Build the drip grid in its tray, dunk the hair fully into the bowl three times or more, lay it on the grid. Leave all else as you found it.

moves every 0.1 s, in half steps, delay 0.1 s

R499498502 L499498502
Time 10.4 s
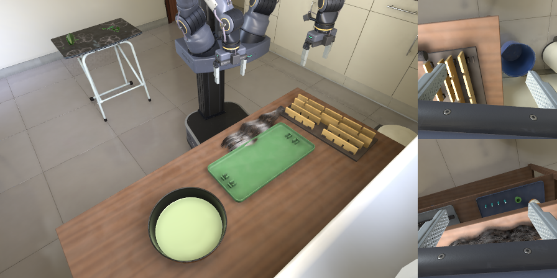C546 R516649479500600500589500545110e471540518 L606642495500600500589500546110e597547565

B502498500
B508492500
B516484501
B524475501
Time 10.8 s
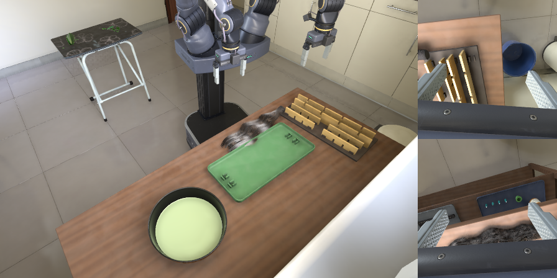C546 R516649477500600500589500545110e470540516 L605641493500600500589500546110e597547563

B531469502
B538462502
B543458502
B545455502
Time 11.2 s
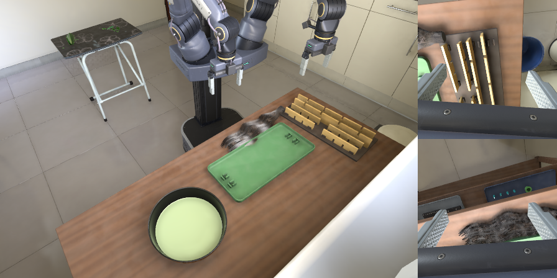C546 R510649457500600500589500546110e465540499 L599642474500600500589500546110e591547546

B548452502
B548451502
B548452502
B546455502
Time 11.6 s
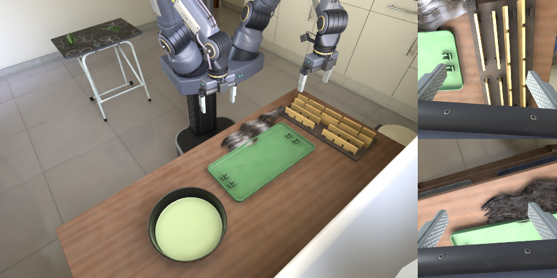C546 R502649430500600500589500546110e457540472 L591642448500600500589500546110e583547520

B543458502
B537463502
B530469502
B523476501
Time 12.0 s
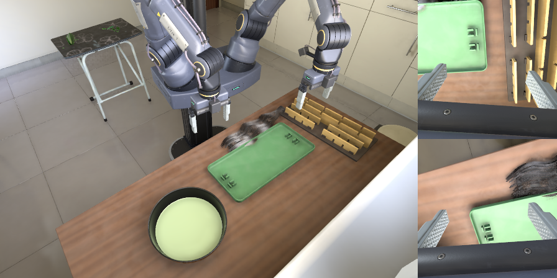C546 R496649407500600500588500547110e450540447 L584642425500600500588500547110e576547496

B516484500
B508492500
hold
hold
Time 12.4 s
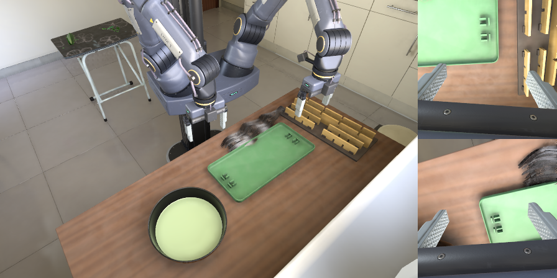C546 R493649399500600500588500547110e447540438 L582642417500600500588500547110e573547487

hold
hold
hold
hold
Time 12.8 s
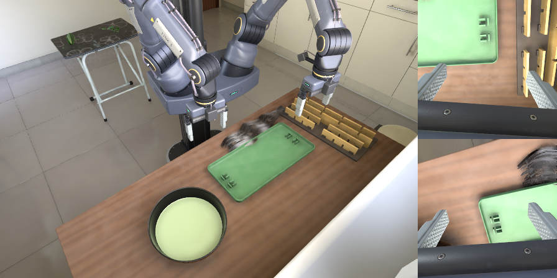C546 R493649400500600500588500547110e447540438 L582642418500600500588500547110e573547487

hold
R490498515 L511508515500498500460
R478498534 L527520530500494500460
R460498560 L547534550500490500460
R446500580 L563546565500488500500
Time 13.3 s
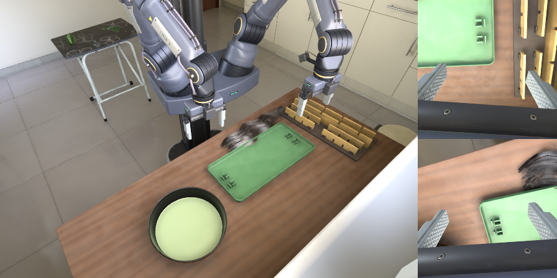C546 R491649404500600500588500547110e443538442 L586645421500600500587500550110e575547489

R440500588 L570552574500486500500
R443498587 L574554576498484499460
R454498568 L572552575498484499460
R467500545 L569550572500486500460
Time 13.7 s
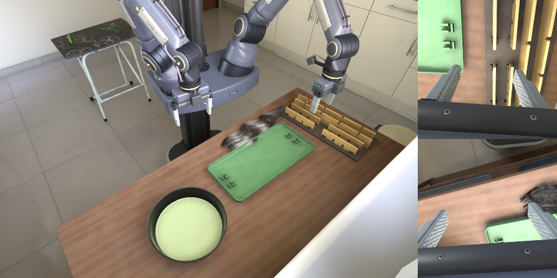C546 R480649420500600500588500547110e433536452 L599654435500600500582500557065e579548493

R485500522 L554538555500490500500
L537528538501492498500
L518514520
hold
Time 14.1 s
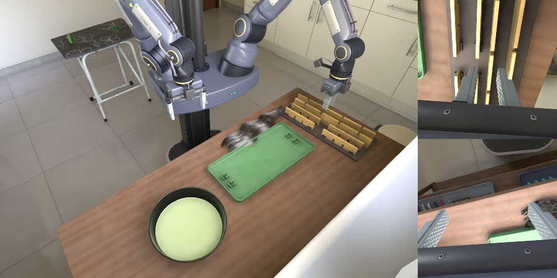C546 R476649426500600500588500547110e428536456 L611663446500600500577500564025e584550496

hold
hold
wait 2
R497498501 L497496503
hold
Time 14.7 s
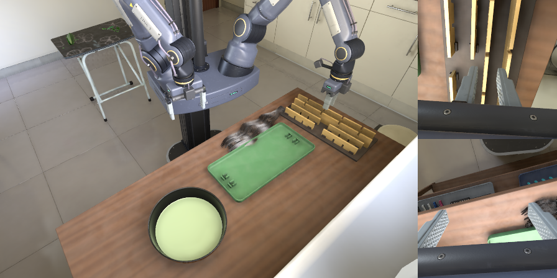C546 R476649426500600500588500547110e428536456 L612664447500600500577500564025e585550496

hold
hold
L508512490
L516528481
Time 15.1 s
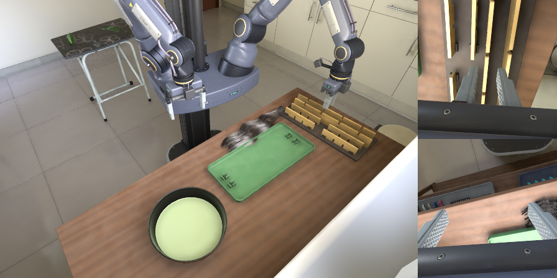C546 R476649426500600500588500547110e428536456 L612664447500600500577500564025e584550496

L518548477
R499498502 L514558482
L508556490
L501546498
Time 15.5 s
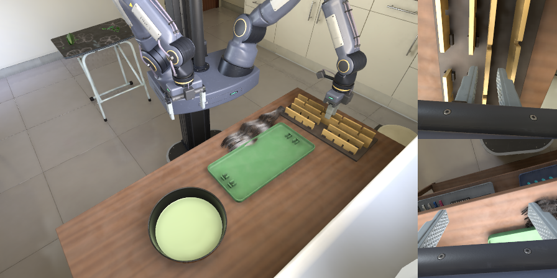C546 R476649426500600500588500547110e428536456 L615674443500600500577500564025e589556489

L499524502
hold
L499498502
L499498502499500502474
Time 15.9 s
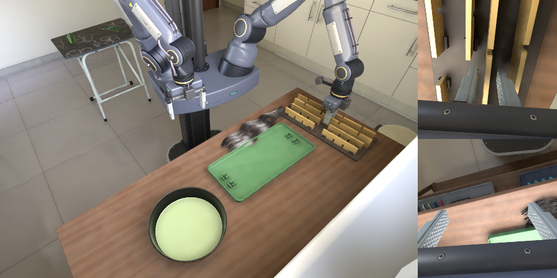C546 R476649426500600500588500547110e428536456 L615679443500600500577500564025e591560486

R499500502
hold
hold
hold
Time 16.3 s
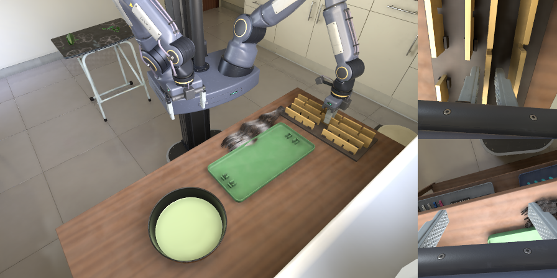C546 R476649426500600500588500547110e428536456 L615679443499600500577501564013e591560486

hold
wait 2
L497484501
L497464501
L496432499501502498500
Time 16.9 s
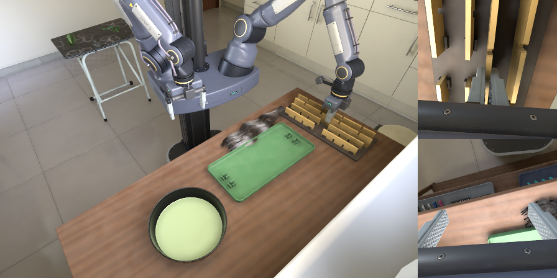C546 R476649426500600500588500547110e428536456 L615678443499600500577501564005e591559487

L489416496500510500500
L459434484500538500500
L429466473500566500500
L412490466500582500500
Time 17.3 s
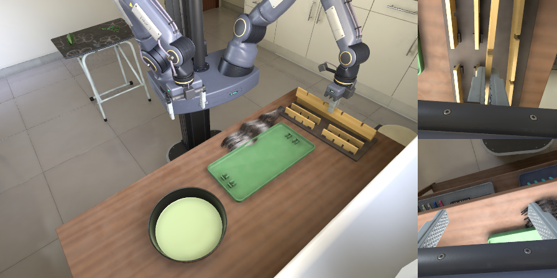C546 R476649426500600500588500547110e428536456 L612664441500600500584500555005e586552493

L409496463500588500500
L407498464500588500500
L409498465500584500500
L409498465500586500500
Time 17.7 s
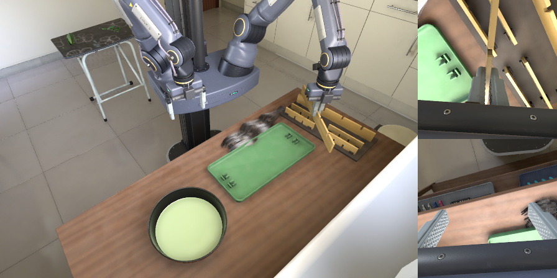C546 R476649426500600500588500547110e428536456 L593663433500600500600500496005e583551490

L410500465500584500500
L412500466500582500500
L418504468500578500500
L445514476499554502500
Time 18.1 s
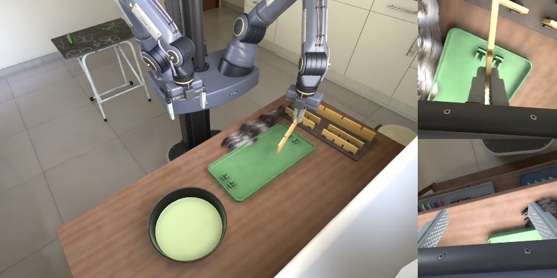C546 R476649426500600500588500547110e428536456 L572663425501600501574500433005e580553482

L470524488499528502500
L492518499
L497506501
hold
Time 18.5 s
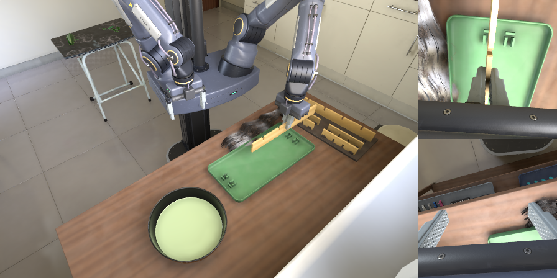C546 R476649426500600500588500547110e428536456 L566667422500600500560500420005e580556479

hold
L488502493501500498500
L472506483
L451510466501500496500
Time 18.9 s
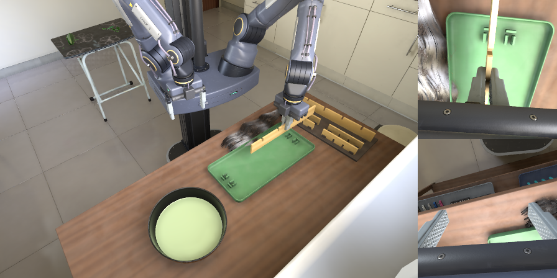C546 R476649426500600500588500547110e428536456 L563668420501600501560500420005e578557476

L434514453
L423518444501500496500
L423518444501500496500
L434514455
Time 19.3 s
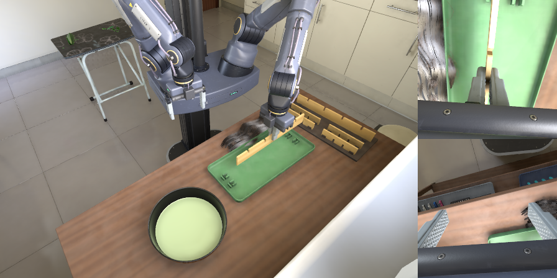C546 R476649426500600500588500547110e428536456 L551671411503600502560500420005e572560467

L449512465501500498500
L471514480
L486518492
L496520499
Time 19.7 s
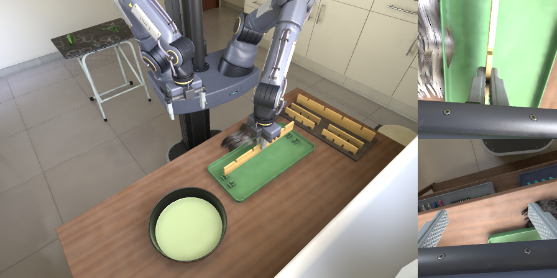C546 R476649426500600500588500547110e428536456 L541675404504600503560500420005e563566458

L500520500
L498514499
L496508499
L498510499496498505500
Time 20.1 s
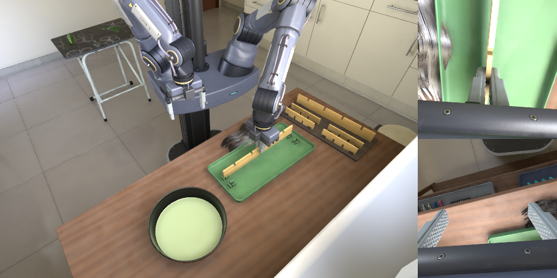C546 R476649426500600500588500547110e428536456 L541678404504600503560500420005e563568456

L499516502493500508500
L501512503
hold
hold
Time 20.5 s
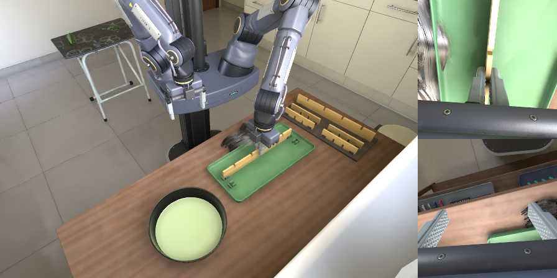C546 R476649426500600500588500547110e428536456 L541680404501600500560499420005e565569456

L499500502500500500521
hold
hold
hold
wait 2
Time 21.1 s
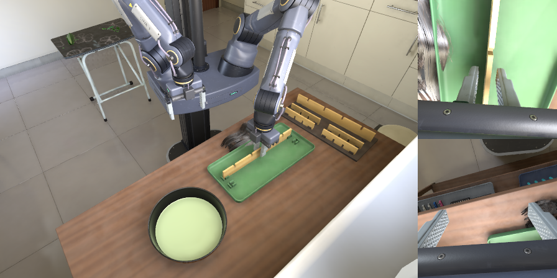C546 R476649426500600500588500547110e428536456 L541681404501600500560500420026e565569456

L501490503
L501472503
L508448507500494500500e514476525
L522426515500486500500
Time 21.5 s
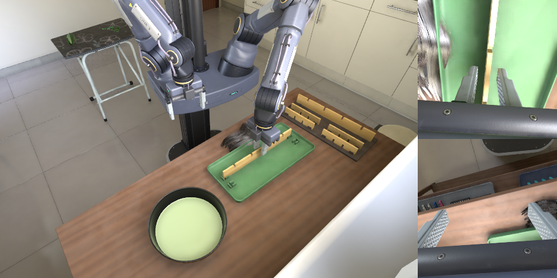C546 R476649426500600500588500547110e428536456 L541677404501600500560499420026e565568457

L546432531500472500500
L570460551500458500500
L588490562502446501500
L595496565502442501500
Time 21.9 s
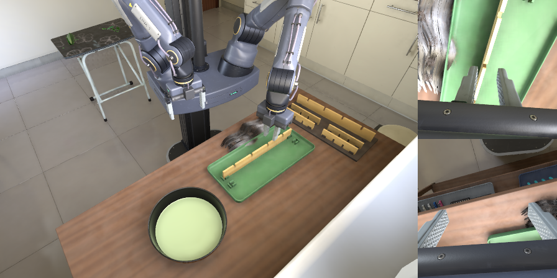C546 R476649426500600500588500547110e428536456 L554666413501600500581500441026e572557471

L595496565500442500500
L593494564500442500500
L593494564500442500500
L593494564500442500500
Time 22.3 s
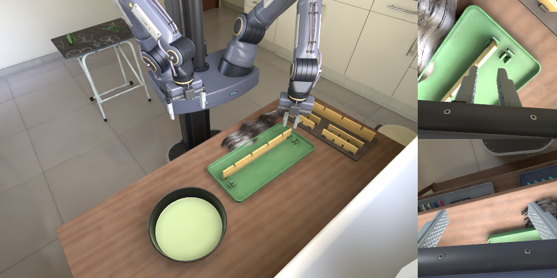C546 R476649426500600500588500547110e428536456 L574665426500600500598500480026e578552482

L592496566500442500500
L593494564500442500500
L591494563500442500500
L595494565501440498500
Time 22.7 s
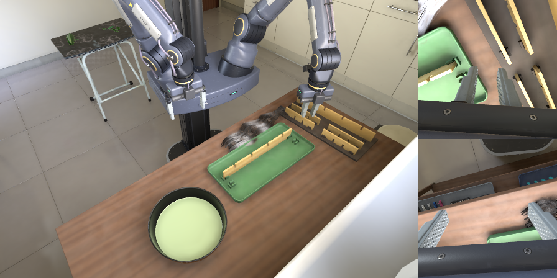C546 R476649426500600500588500547110e428536456 L592665437500600500599500517026e581550490

L591496563501444498500
L592494561500444500500
L578496554500452500500
L556496539500464500500
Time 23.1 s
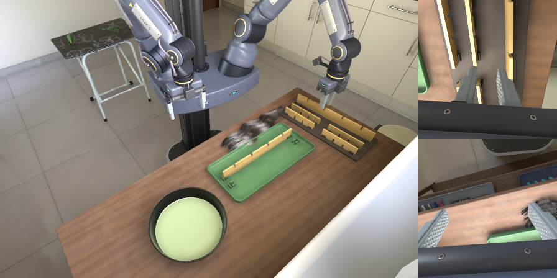C546 R476649426500600500588500547110e428536456 L613664451500600500581500558026e585549499

L532498523501478498500
L513498511
hold
hold
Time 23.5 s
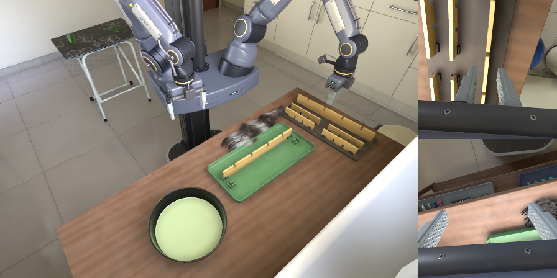C546 R476649426500600500588500547110e428536456 L617664454500600500575500566026e586549500

L508512490
L519528479
L520548476
L516558481
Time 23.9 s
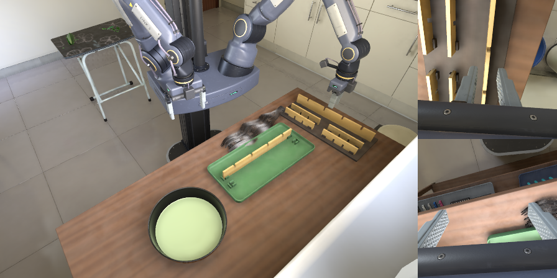C546 R476649426500600500588500547110e428536456 L620668451500600500575500566026e588552497

L510556491
L503542497498502499500
L499524502
L497508501
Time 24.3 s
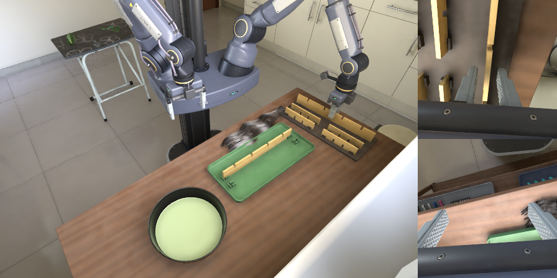C546 R476649426500600500588500547110e428536456 L622679449500600500576500565026e593559490

hold
L499498502500500500474
L499498502
hold
hold
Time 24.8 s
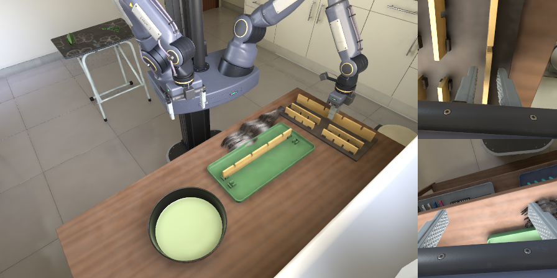C546 R476649426500600500588500547110e428536456 L622679449500600500576500565025e593560490

hold
hold
hold
hold
L499482502
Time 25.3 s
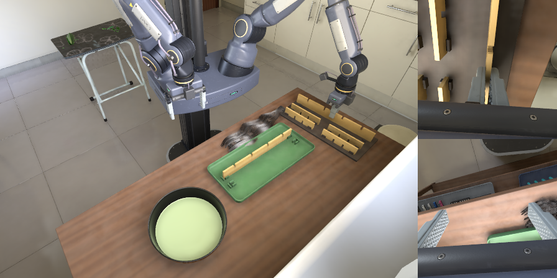C546 R476649426500600500588500547110e428536456 L622679449500600500576500565005e593559490

L498462499
L491434495500504500500
L477420487500514500500
L450442468500532500500
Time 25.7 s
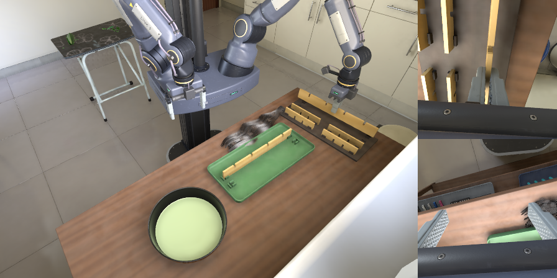C546 R476649426500600500588500547110e428536456 L621669448500600500577500564005e590556493

L425476450500550500500
L411496437500560500500
L409498437500562500500
L412500440500560500500
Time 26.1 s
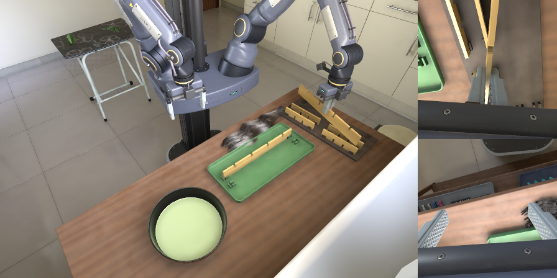C546 R476649426500600500588500547110e428536456 L605664438500600500595500532005e585552492

L408500439500562500500
L410498439500560500500
L411498437499560502500
L411498437499562502500
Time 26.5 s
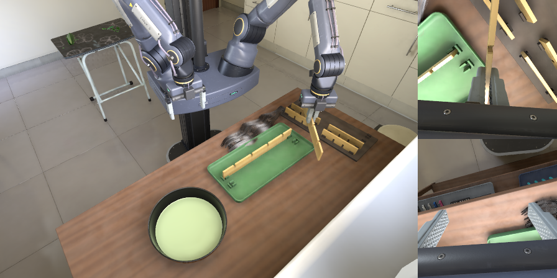C546 R476649426500600500588500547110e428536456 L586664425500600500599500487005e581553484

L414498441498560499500
L412498440498560499500
L410498439500560500500
L414500439500558500500
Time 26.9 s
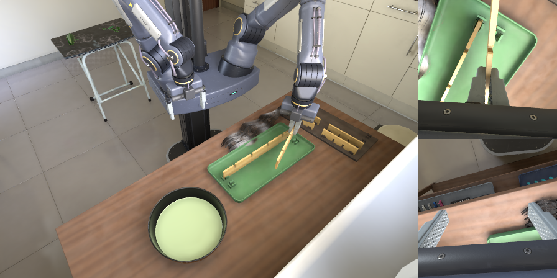C546 R476649426500600500588500547110e428536456 L568664412500600500584500446005e577557474

L417502442499556502500
L444514461497540501500
L470524482498520499500
L491518496
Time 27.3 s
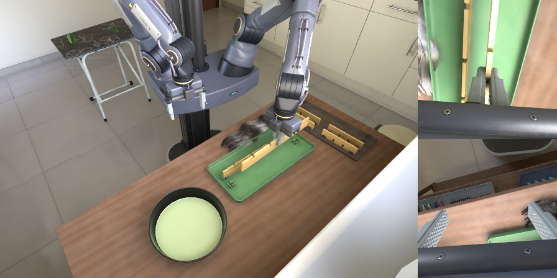C546 R476649426500600500588500547110e428536456 L553667401500600500561500421005e572563465

hold
hold
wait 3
L501500503
hold
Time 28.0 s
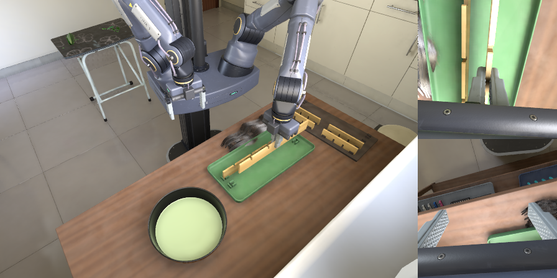C546 R476649426500600500588500547110e428536456 L553668401500600500560500420005e571565463

hold
L501498503
hold
L500498500
L491504495503502499500
L479512488503502497500
